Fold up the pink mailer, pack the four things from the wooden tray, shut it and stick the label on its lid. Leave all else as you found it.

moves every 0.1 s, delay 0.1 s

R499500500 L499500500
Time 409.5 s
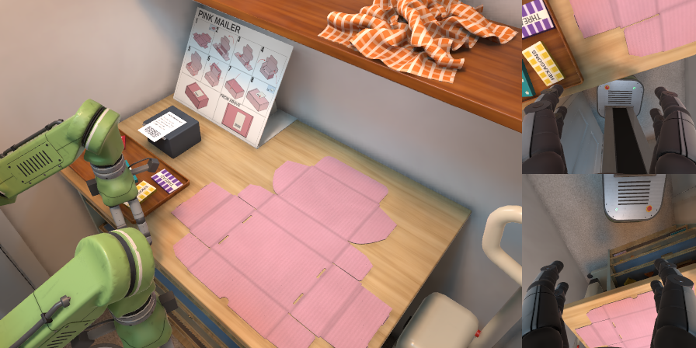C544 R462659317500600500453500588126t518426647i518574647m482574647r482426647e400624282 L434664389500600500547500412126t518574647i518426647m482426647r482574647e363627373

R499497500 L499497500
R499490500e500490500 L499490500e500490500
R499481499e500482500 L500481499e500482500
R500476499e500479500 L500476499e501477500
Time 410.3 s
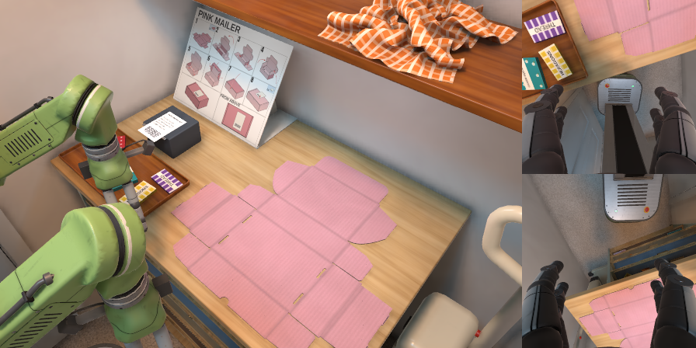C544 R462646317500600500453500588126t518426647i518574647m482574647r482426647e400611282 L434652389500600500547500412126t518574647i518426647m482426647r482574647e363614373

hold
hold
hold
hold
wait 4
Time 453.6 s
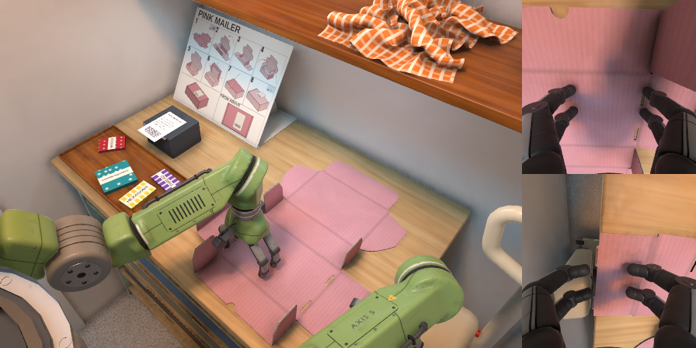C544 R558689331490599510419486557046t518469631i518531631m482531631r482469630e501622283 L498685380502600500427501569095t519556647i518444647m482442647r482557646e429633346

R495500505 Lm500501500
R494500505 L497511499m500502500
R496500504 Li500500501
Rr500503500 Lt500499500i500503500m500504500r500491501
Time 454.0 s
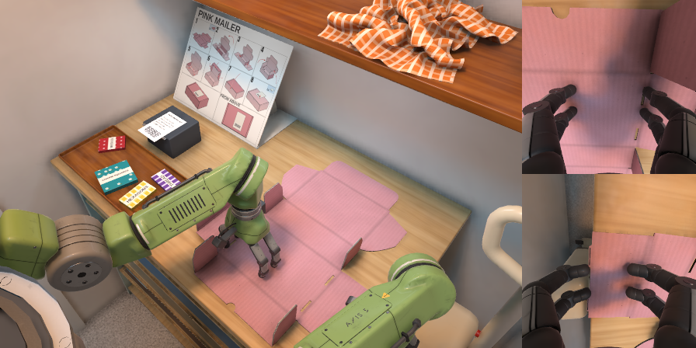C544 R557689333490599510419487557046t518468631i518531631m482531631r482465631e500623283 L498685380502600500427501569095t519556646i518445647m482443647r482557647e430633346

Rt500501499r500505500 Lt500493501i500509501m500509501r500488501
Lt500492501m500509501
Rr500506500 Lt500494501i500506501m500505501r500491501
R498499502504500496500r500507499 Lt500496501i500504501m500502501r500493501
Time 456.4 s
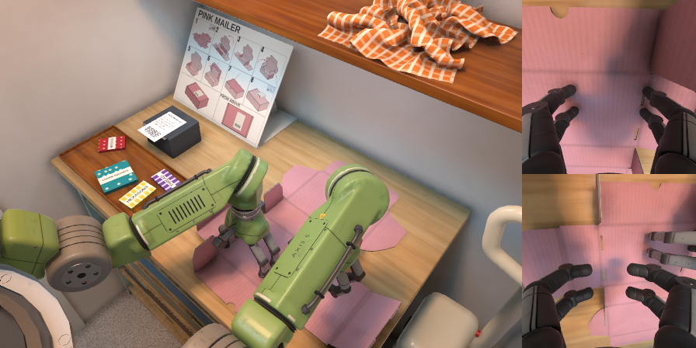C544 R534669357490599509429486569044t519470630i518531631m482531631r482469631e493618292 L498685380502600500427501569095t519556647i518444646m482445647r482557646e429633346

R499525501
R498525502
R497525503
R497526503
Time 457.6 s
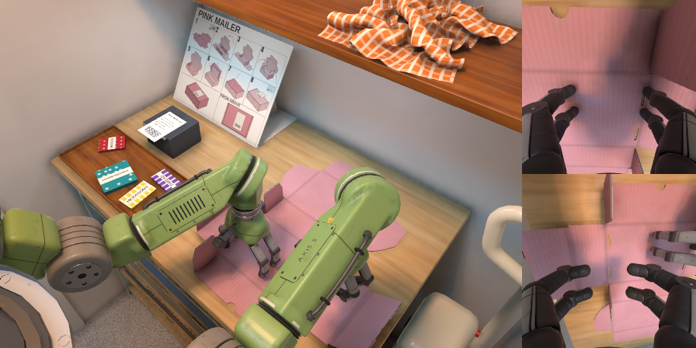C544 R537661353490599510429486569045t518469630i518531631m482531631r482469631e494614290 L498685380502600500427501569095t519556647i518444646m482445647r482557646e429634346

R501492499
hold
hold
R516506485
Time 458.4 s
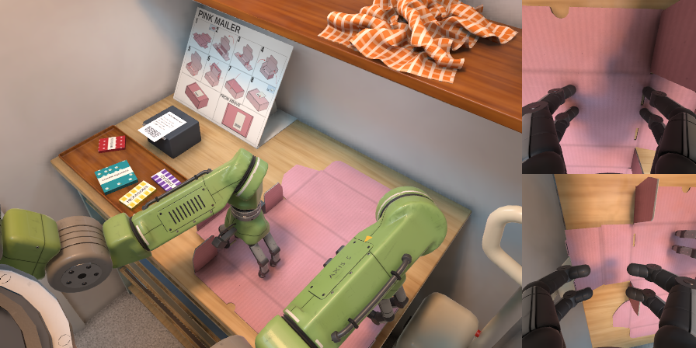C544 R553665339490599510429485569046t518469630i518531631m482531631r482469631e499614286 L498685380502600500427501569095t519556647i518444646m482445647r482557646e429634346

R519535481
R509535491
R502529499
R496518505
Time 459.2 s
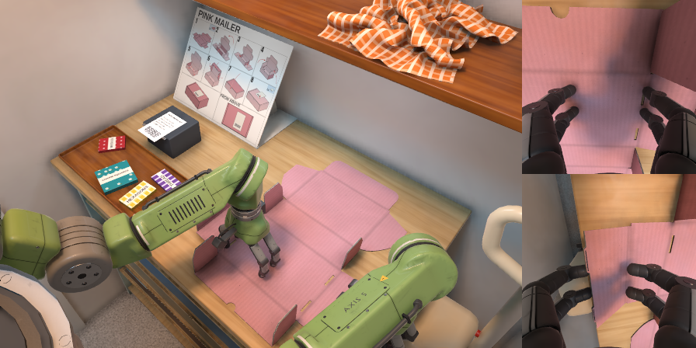C544 R555680336490599510429486569046t518469630i518531631m482531631r482469631e499620285 L498685380502600500427501569095t519556647i518445646m482445647r482557646e429634346

R496492505
R494488507
R491484510
R488481512
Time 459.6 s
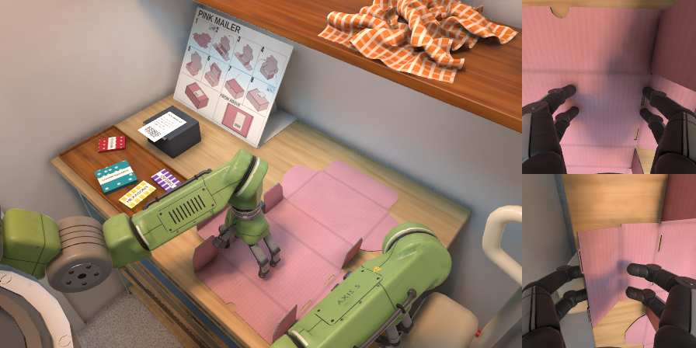C544 R552675339491599510429486569046t518469630i518531631m482531631r482469631e498619285 L498685380502600500427501569095t519556647i518445646m482445647r482557646e429634346

R485481514
R482480518
R478480522
R476485524e494493508
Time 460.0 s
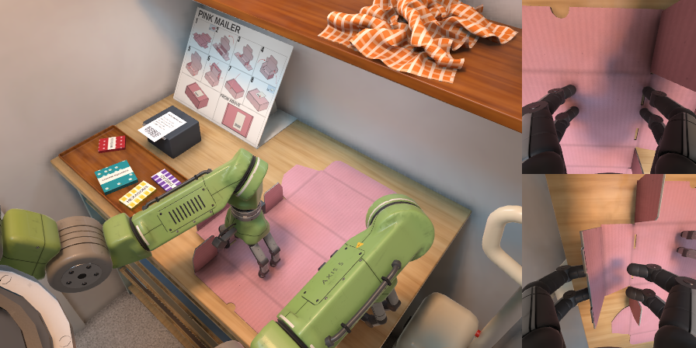C544 R545666346491599510429487569046t518469631i518531631m482531631r482469631e496617288 L498685380502600500427501569095t519556647i518445646m482445647r482557646e429634346

R475491525e494495509
R479499521e495499507
R484507516t501501500e496503505
R490514510
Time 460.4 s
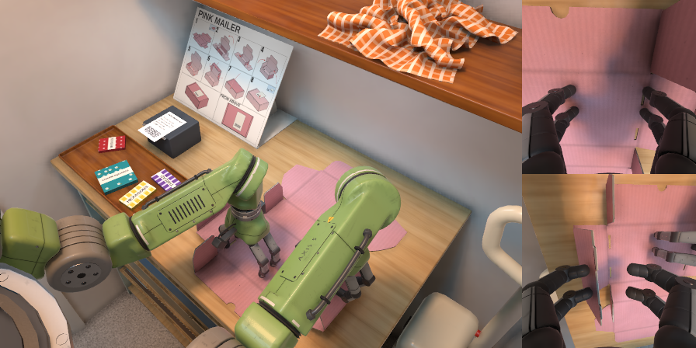C544 R536665355491599509429487569047t518468631i518531631m482531631r482468631e493616291 L498685380502600500427501569095t519556647i518445646m482445647r482557646e429634346

R495519506
R497523504t500502500
R497525503
R497526503r500501500
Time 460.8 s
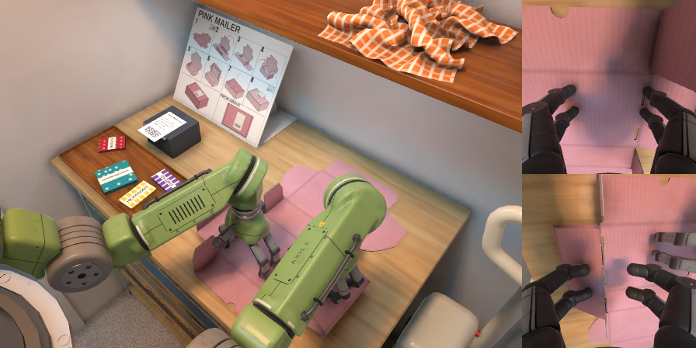C544 R534674357490599509429487569045t519470631i518531631m482531631r482468631e493620291 L498685380502600500427501569095t519556647i518445646m482445647r482557646e429634346

R497526503
R498526502t500499500
R499521500r500501500
R504497496r500501500
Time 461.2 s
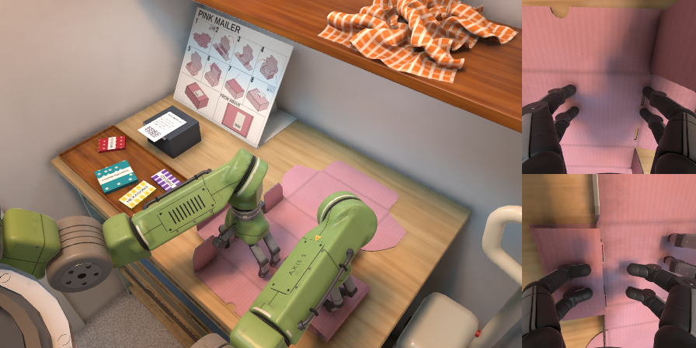C544 R533684358490599509429486569045t519469630i518531631m482531631r482469631e492623291 L498685380502600500427501569095t519556647i518445646m482445647r482557646e429634346

R509470492
R509457491
R508455493
R506458495t499500500
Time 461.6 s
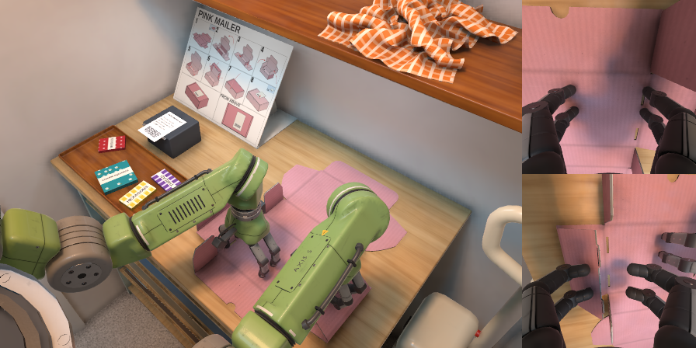C544 R536669354491599510429486569046t519469631i518531631m482531631r482470630e493618290 L498685380502600500427501569095t519556647i518444646m482445647r482557646e429634346

R505462496r500499500
R503477498
R502492500
hold
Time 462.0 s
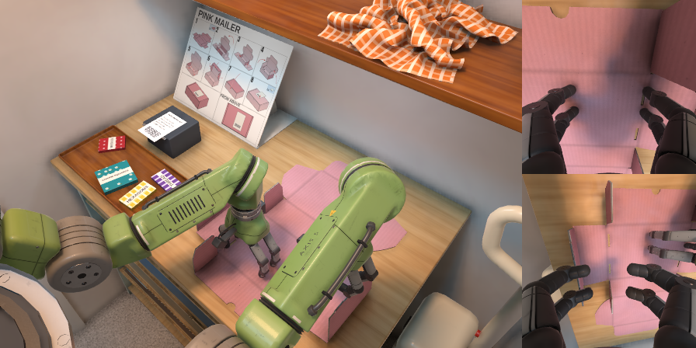C544 R537659353490599510429486569046t518469631i518531631m482531631r482469630e494614291 L498685380502600500427501569095t519556647i518444646m482445647r482557646e429634346

hold
R500500500
hold
Rt500495505i500505505m500505505r500495505
Rt500485513i500518514m500518514r500482514
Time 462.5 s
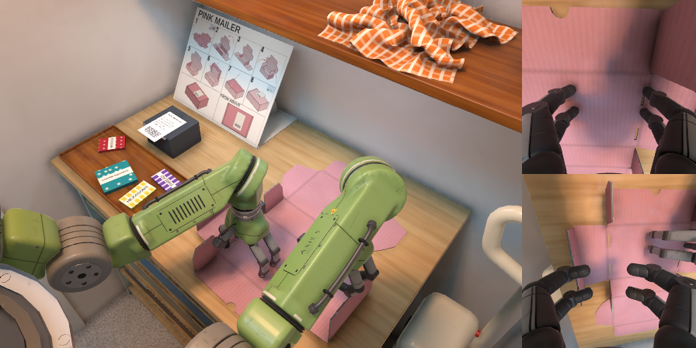C544 R537659353490599510429486569048t518468632i518532632m482532632r482468632e495614291 L498685380502600500427501569095t519556647i518444646m482445647r482557646e429634346

Rt501470516i500533516m500533516r500467516
Rt501467511i500535510m500535510r500465510
Rt500476503m500523502
Rt500486499i500511499m500511499r500490499
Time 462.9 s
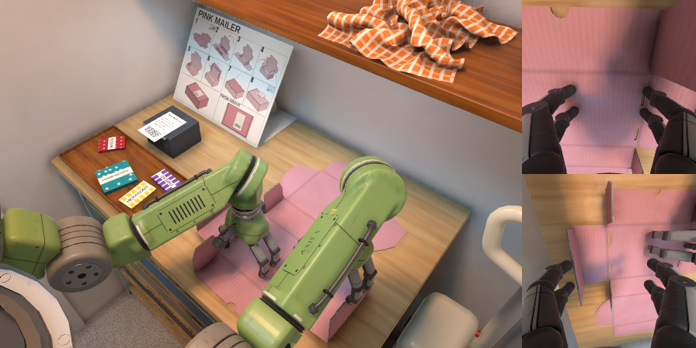C544 R537659353490599510429486569123t519432648i518571647m482571647r482429647e495614291 L498685380502600500427501569095t519556647i518444646m482445647r482557646e429634346

Rm500503499
Rr500499500
R502500501499500499500t500505500i500497500m500497500r500503500
R513501505496500496500t500512500i500491500m500492500r500509500
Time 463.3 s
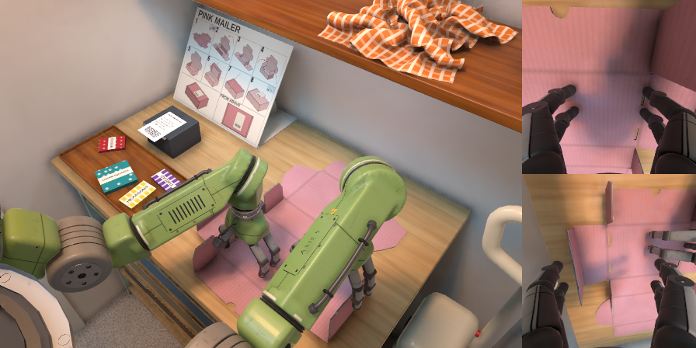C544 R538659353491599509429487569126t518427647i518573647m482573647r482427647e495614291 L498685380502600500427501569095t519556647i518444646m482445647r482557646e429634346

R525503509492499492500t500512500i500488500m500488500r500512500
R529504514490499489500t500509500i500489500m500489500r500511500
R527504519490500490500t500506500i500489500m500489500r500511500
R520502525t500505500i500489500m500489500r500511500
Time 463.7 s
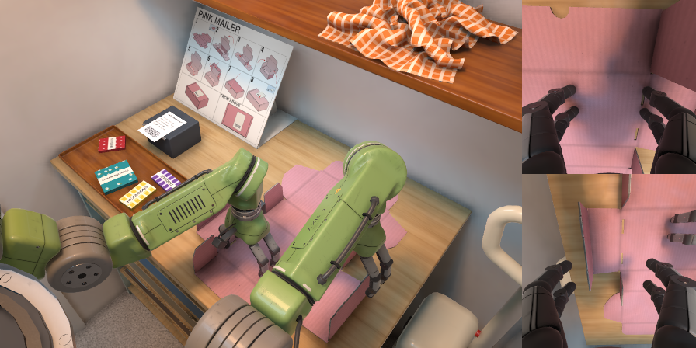C544 R549660359503600496428505569102t518441647i518559647m482559647r482442647e500609301 L498685380502600500427501569095t519556647i518444646m482445647r482557646e429634346

R512502530501500500500t500505500i500489500m500489500r500511500
R507505532505500503500t500506500i500490500m500490500r500504500
R504509530505500503500t500507500i500495500m500496500r500505500
R502518522504500502500t500508500i500497500m500497500r500504500
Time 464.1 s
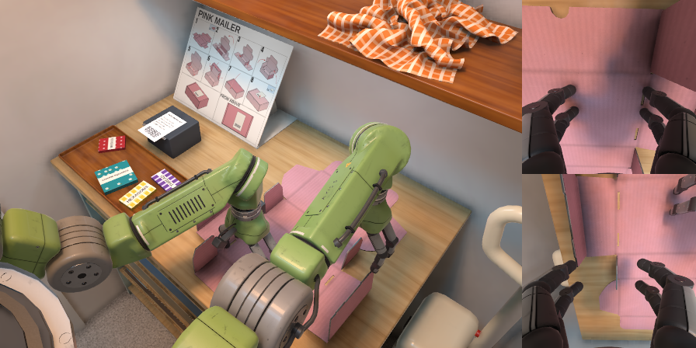C544 R553663371500600498428502569082t518448647i518547647m482547647r482451647e507605311 L498685380502600500427501569095t519556647i518444646m482445647r482557646e429634346

R500527513t500499500i500495500m500495500r500506500e503504506
R500528505t500507500i500482499m500482499r500517499
R500522502t500502500i500500499m500499500r500501500
R500513500t500506500i500497500m500497500r500504500
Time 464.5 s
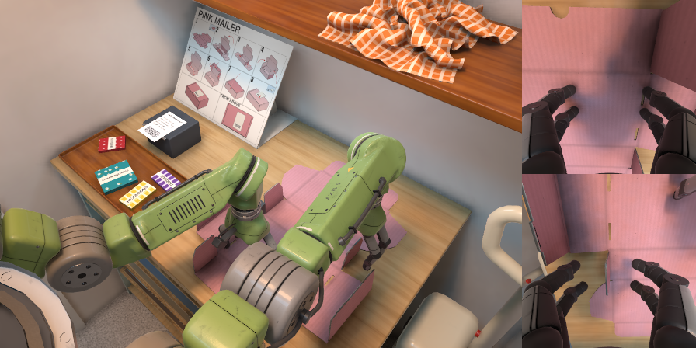C544 R553673375500600499428500569066t518455647i518537646m482537647r482462647e508607313 L498685380502600500427501569095t519556647i518444646m482445647r482557646e429634346

R500505500t500500499i500509500m500509500r500492500
hold
hold
hold
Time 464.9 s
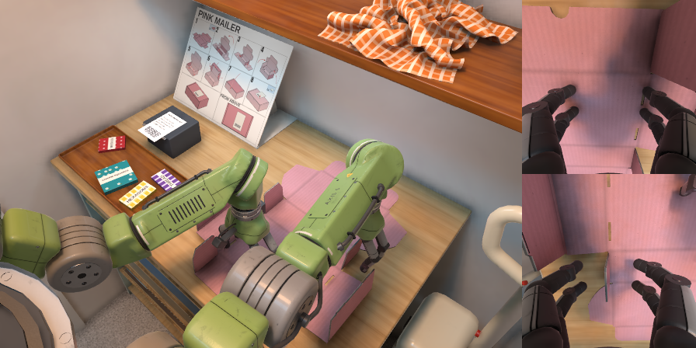C544 R553674375500600500428500569074t518455646i518545646m482545647r482455647e507608313 L498685380502600500427501569095t519556647i518444646m482445647r482557646e429634346

hold
hold
R499500500
hold
R500500500
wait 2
Rt500508500i500493500m500489500r500511500
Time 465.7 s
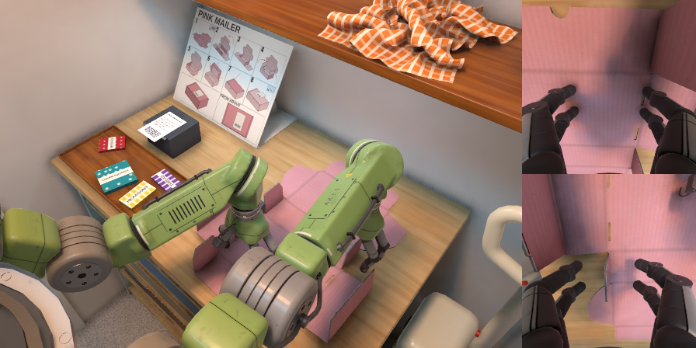C544 R553674375500600500428500569074t518455646i518545646m482545647r482455647e507608313 L498685380502600500427501569095t519556647i518444646m482445647r482557646e429634346

Rm500492501r500508501
Rm500487499r500513499
Ri500497500m500487498r500513498
Rm500487498r500513498
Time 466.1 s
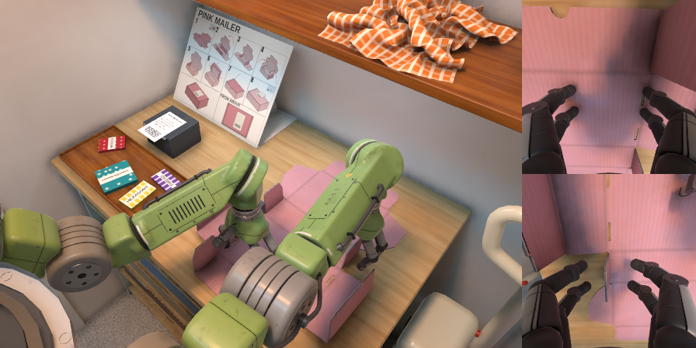C544 R553674375500600500428500569060t518462646i518539646m482532646r482468646e507608313 L498685380502600500427501569095t519556647i518444646m482445647r482557646e429634346

Rm500488497r500512497
Rm500488497r500512497
Rm500488496r500512496
Rm500488496r500512496
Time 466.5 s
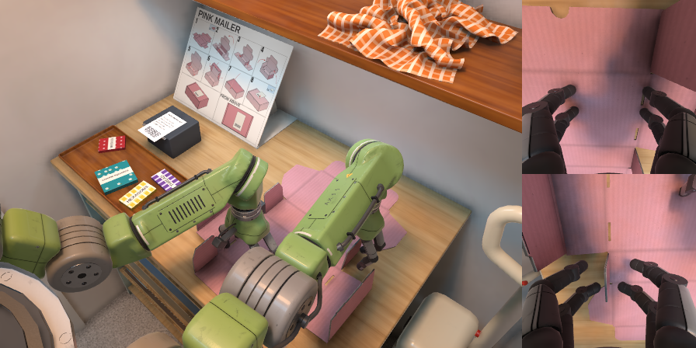C544 R553674375500600500428500569060t518462646i518538646m482517642r482483642e507608313 L498685380502600500427501569095t519556647i518444646m482445647r482557646e429634346

Rm500489496r500511496
Rm500490496r500510496
Rm500491497r500509497
Rm500491496r500509496
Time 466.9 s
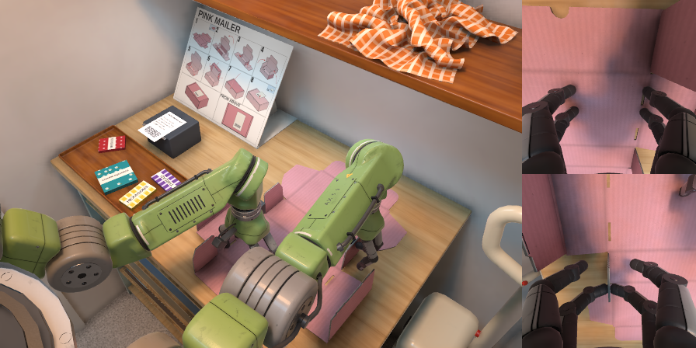C544 R553674375500600500428500569060t518462646i518538646m482507639r482492639e507608313 L498685380502600500427501569095t519556647i518444646m482445647r482557646e429634346

R499498499m500491496r500509496
R497497497
R494496494
R492495492
R489495490
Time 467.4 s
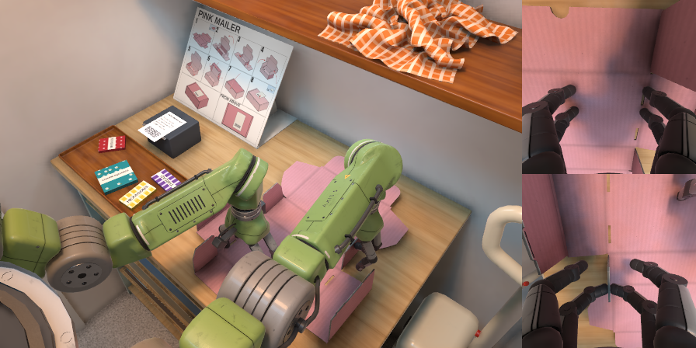C544 R551673373500600500428500569060t518462646i518538646m482507639r482492639e505610310 L498685380502600500427501569095t519556647i518444646m482445647r482557646e429634346

R487497487
R485499485
R483501483
R483504483
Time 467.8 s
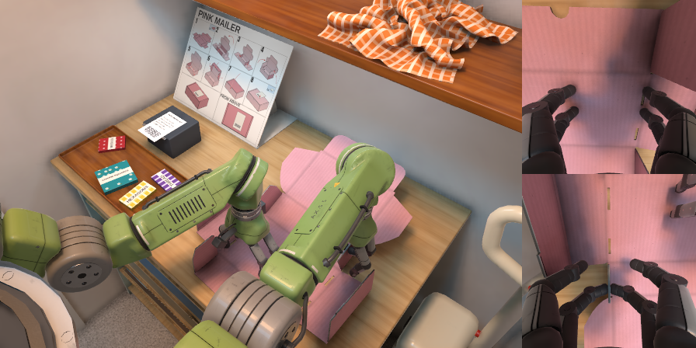C544 R546671368501600501428500569060t518462646i518538646m482507639r482493639e500614304 L498685380502600500428501569095t519556647i518444646m482445647r482557646e429634346

R483507483
R484510484
R485513485
R487514487
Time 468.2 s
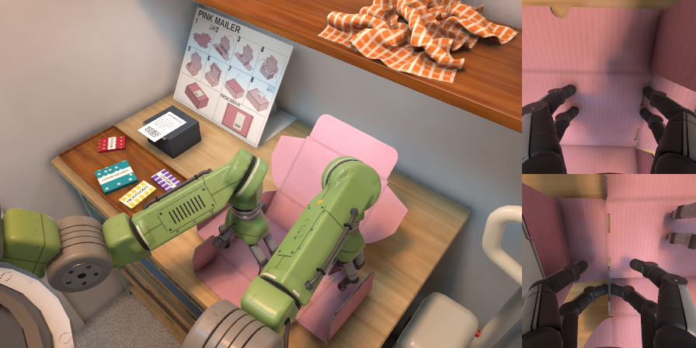C544 R539673361501600501428500569060t518462646i518538646m482507639r482493639e494618297 L498685380502600500428501569095t519556647i518444646m482445647r482557646e429634346

R489515488
R491515490
R493514492
R495509495
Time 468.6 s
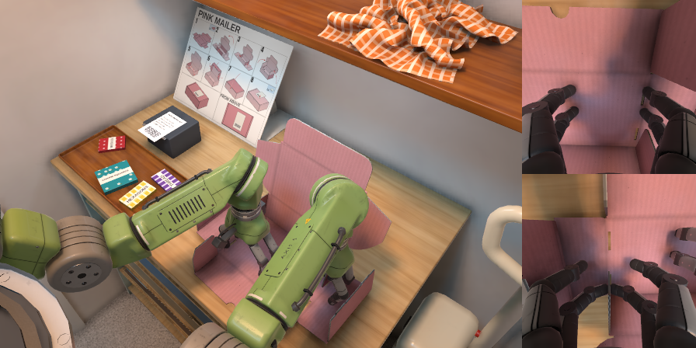C544 R535678357500600501428500569059t518462646i518538646m482507639r482493639e491622293 L498685380502600500428501569095t519556647i518444646m482445647r482557646e429634346

hold
hold
L494498502501500500500t500497500i500503501m500502501r500495501
L490486505504500498500t500487500i500518501m500516501r500480501
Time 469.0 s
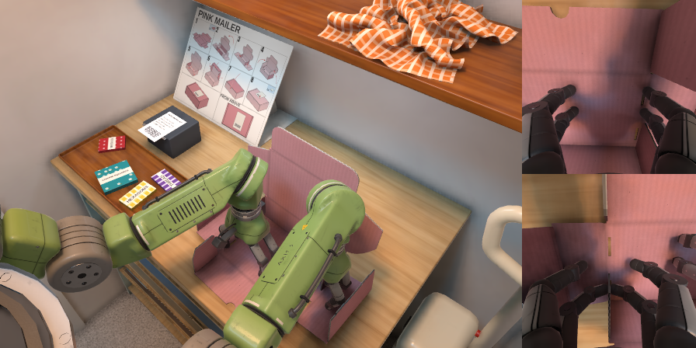C544 R535680356500600501428500569059t518462646i518538646m482507639r482493639e491622292 L498685380502600500428501569095t519555647i518444646m482444647r482557647e429634346

L487476509507500495500t500477499i500536498m500535498r500465497
R499502498 L481477511509500492500t500468495i500546490m500546490r500454490
L475485511510500490500t500470493i500540487m500540487r500461487
L472492508512500489500t500517501i500490502m500491501r500510502
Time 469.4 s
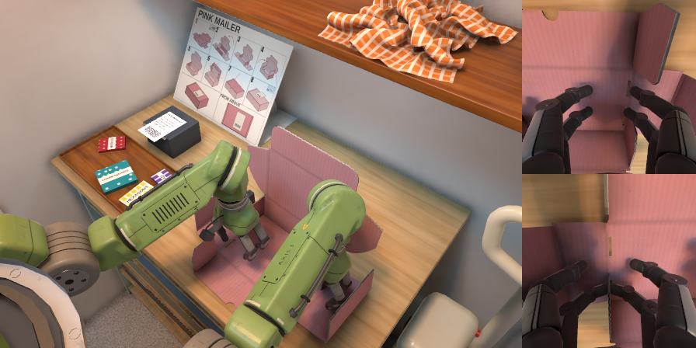C544 R535680356500600501428500569059t518462646i518538646m482507639r482493639e491622292 L492676384511599511428500569025t519525644i518484642m482483643r482516642e418637341

R499502499 L471499498515500487500t500522504i500477507r500523507
L475502490514500487500t500515503m500477507
L487501491508500492500t500497500i500494501m500494501r500506501
Lt500492500i500497500m500497500r500503500
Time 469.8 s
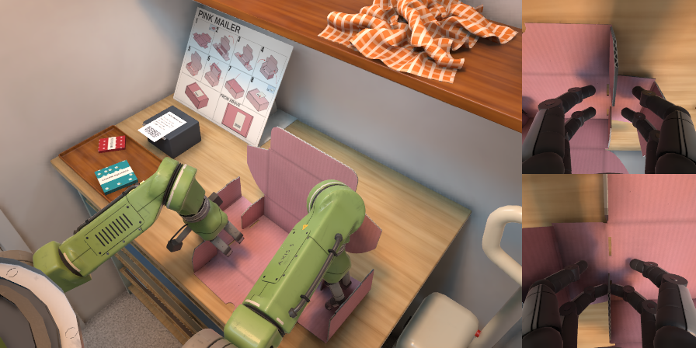C544 R535680356500600501428500569059t518462646i518538646m482507639r482493639e491622292 L481675384528592529428500569054t519540647i518469646m482469646r482531646e399641331

Lm500498500
L500501500
hold
hold
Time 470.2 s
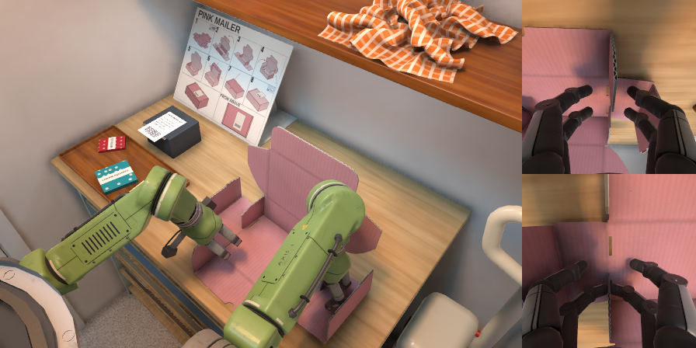C544 R535680356500600501428500569059t518462646i518538646m482507639r482493639e491622292 L481676384528591530428500569049t519533647i518468646m482467646r482532646e399641331

R499499499500500500500
hold
hold
hold
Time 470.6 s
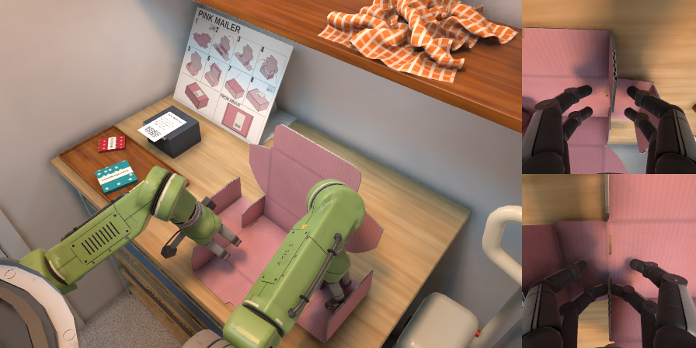C544 R535679356500600501428500569059t518462646i518538646m482507639r482493639e491622292 L481676384528591529428500569049t519533647i518468646m482467646r482532646e399641330

hold
R500504499 L499499498501500499500
R501507498499500500500 L496499495503500497500
L488502487508500493500
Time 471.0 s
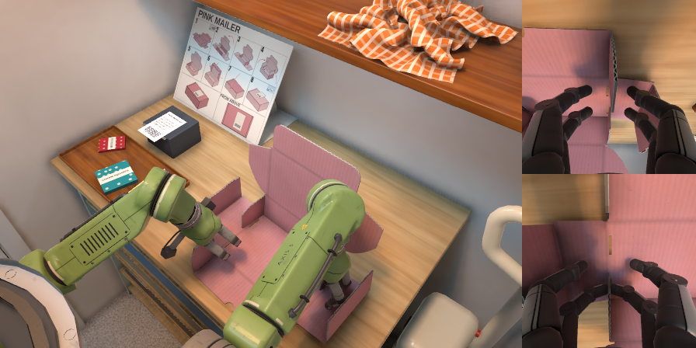C544 R535680356500600501428500569059t518462646i518538646m482507639r482493639e491622292 L481675383530590531428500569049t519533647i518468646m482467646r482532646e396641329

L481505481512499489500
L479505480512500488500
L483503484510500489500
L490502491
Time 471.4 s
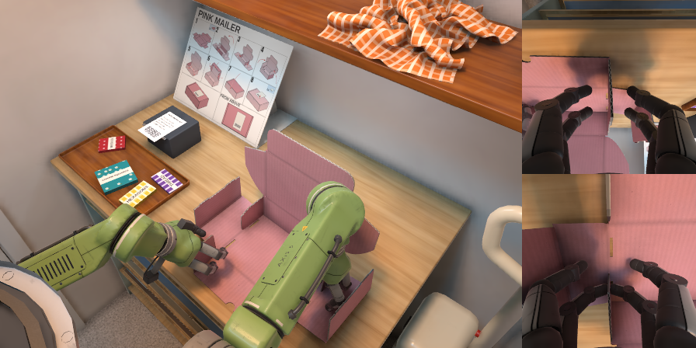C544 R535680356501600500427500569059t518462646i518538646m482507639r482493639e491622292 L474677376543578545428500569049t519533647i518468646m482467646r482532646e375639322

L497501496502500498500
L500500499
hold
hold
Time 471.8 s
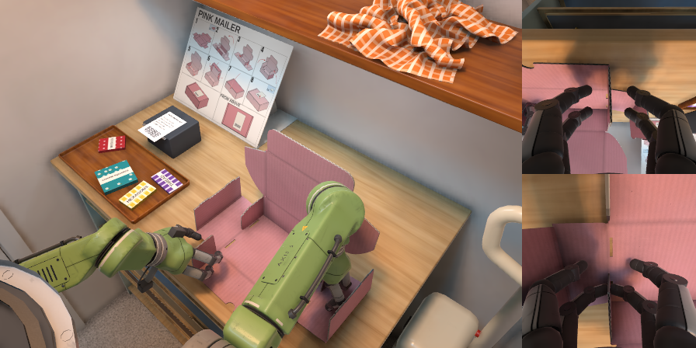C544 R535680356500600500428500569059t518462646i518538646m482507639r482493639e491622292 L473677375544577547428500569049t519533647i518468646m482467646r482532646e373638322

hold
L499499499
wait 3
Lt500484501i500508502m500508502r500492502
Lt500483500i500516497m500516497r500484497
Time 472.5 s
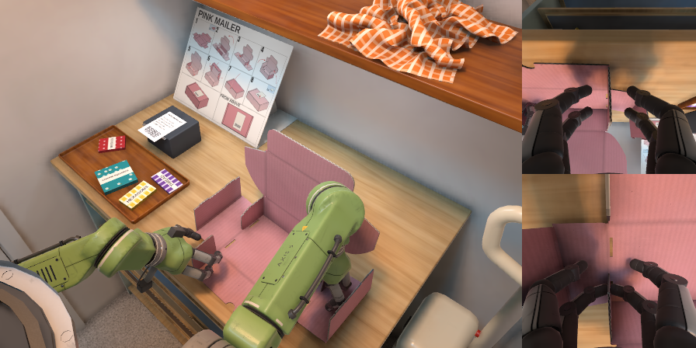C544 R535680356500600500428500569059t518462646i518538646m482507639r482493639e491622292 L473677375544577547428500569048t519532647i518468646m482467646r482532646e373638322

Lt500482498i500516496m500516496r500484496
Lt500480495i500516495m500516495r500484495
Li500515494m500515494r500485494
Li500514494m500514494r500486494
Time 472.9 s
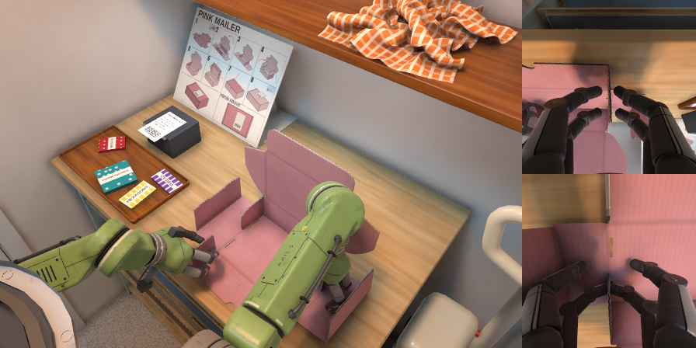C544 R535680356501600500428500569059t518462646i518538646m482507639r482493639e491622292 L473677375544577547428500569004t519507644i518486643m482486643r482514643e373638322

Lt500492498i500514493m500514493r500487494
Lt500488496i500514493m500514493r500488494
Lt499485495m500514492r500487492
L500499499t499484494r500488493
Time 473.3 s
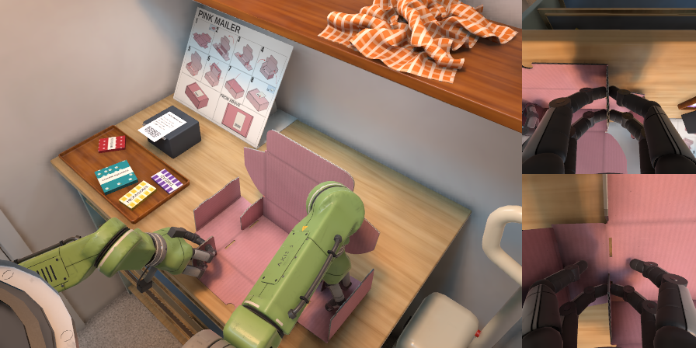C544 R535680356501600500427500569059t518462646i518538646m482507639r482493639e491622292 L473677375544577546428500569000t519504645i518490641m482492640r482506639e373638322

Lt499483492i500514492
Lt499484490i500515492m500513493
Lt500485489
hold
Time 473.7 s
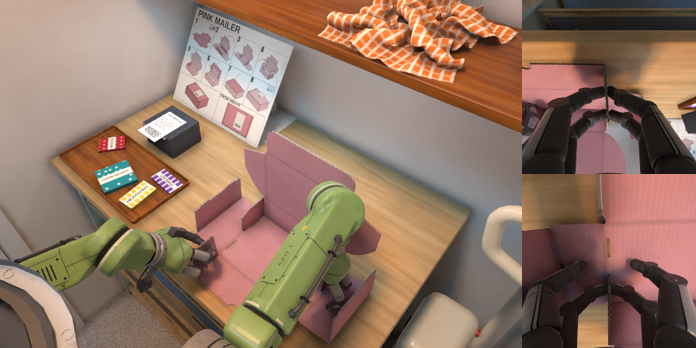C544 R535680356501600500428500569059t518462646i518538646m482507639r482493639e491622292 L473677375544577546428500569000t518502645i518489641m482492640r482506639e373638322

L502498501497500502500
L503497503493500506500
L505495505490500510500
L506494506488500513500
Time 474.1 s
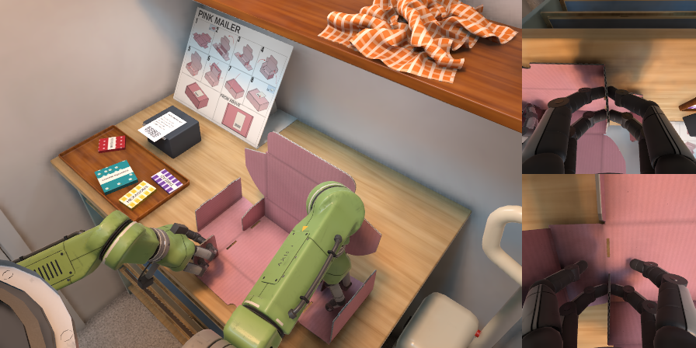C544 R535680356501600500428500569059t518462646i518538646m482507639r482493639e491622292 L473676376539582541428500569000t518502644i518489641m482492640r482506639e381640323

L507493507486500513500
L508494507486500513500
L508495507486500514500
R499502499499500501500 L508495507486499514500
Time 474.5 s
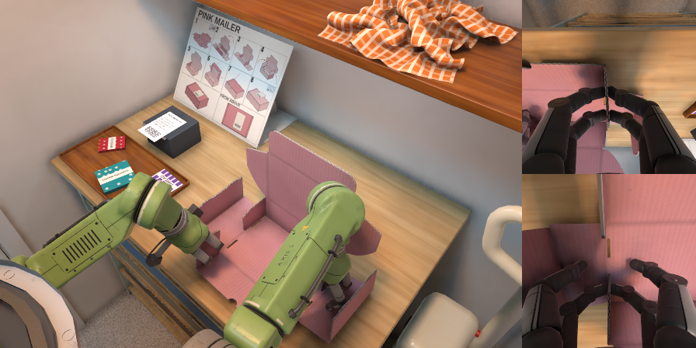C544 R535680356501600500428500569059t518462646i518538646m482507639r482493639e491622292 L476674378523594524428500570000t518502644i518489641m482492639r482505638e399640331

L508496507485499514500
L509498507485500514500
L509498508486500514500
L508499507486499513500
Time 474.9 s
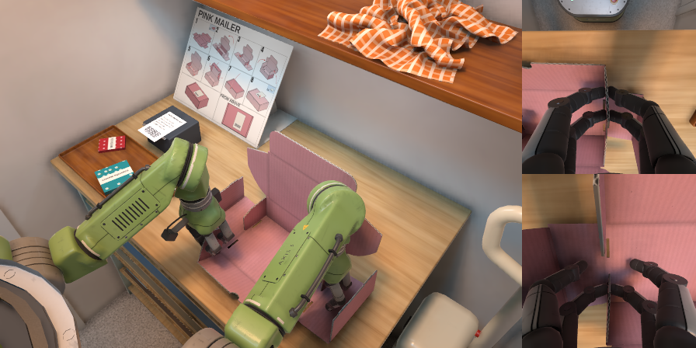C544 R535680356500600500428500569059t518462646i518538646m482507639r482493639e491622293 L479673381504600504428500570000t518502644i518489641m482492639r482505638e416634342

L507500505489499510500
L504501503493500507500
hold
L500500499
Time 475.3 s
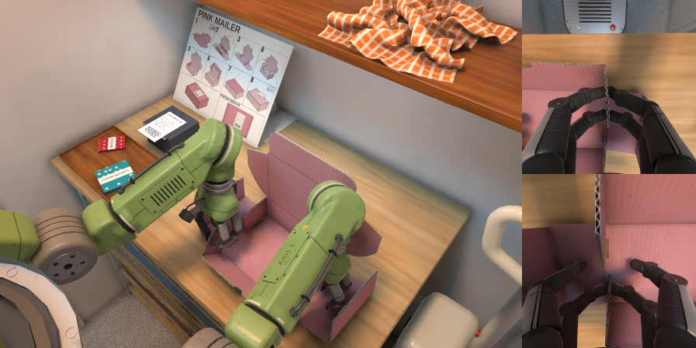C544 R535681356500600500428500569059t518462646i518538646m482507639r482493639e491622292 L481674383491599491428500570000t518502644i518489641m482492639r482505638e424629347

L500500499499499501500
hold
hold
Lt500509502i500496499
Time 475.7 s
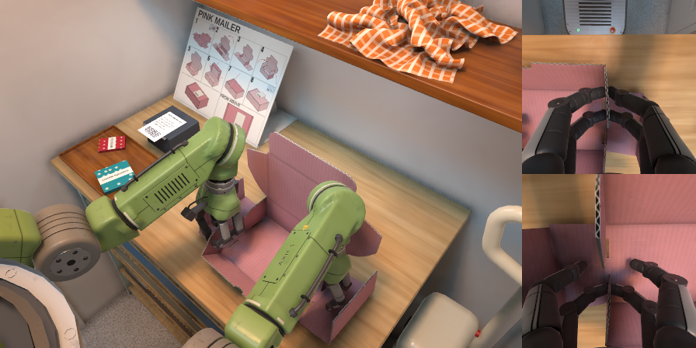C544 R535681356500600500428500569059t518462646i518538646m482507639r482493639e491622292 L481674383490599490428500569000t518502644i518489641m482492639r482505638e424629348

Lt500516502i500493498
Lt500515501
Lt500513501i500493499
Lt500502501i500491501
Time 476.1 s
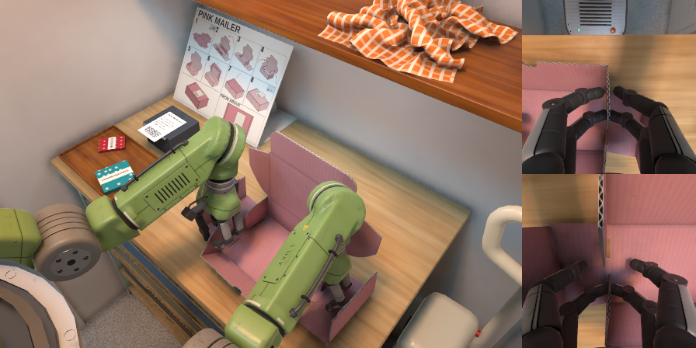C544 R535681356500600500428500569059t518462646i518538646m482507639r482493639e491622292 L481673383491599490428500569017t518517646i518483639m482492639r482505638e425628348

Lt500497501i500494501
Lt500495500
hold
hold
